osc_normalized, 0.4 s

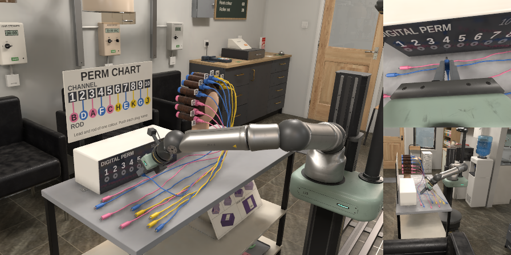R 557 -481 863, 1 -71 -71, -100 -1 -1, 12. Base. Camera 1343 374 1429, -74 -59 -32, -64 77 4

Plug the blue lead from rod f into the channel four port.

[-0.011, -0.121, 0.000, 0.000, 0.000, 0.000, 1.00, 0.000, 0.000, 0.000]
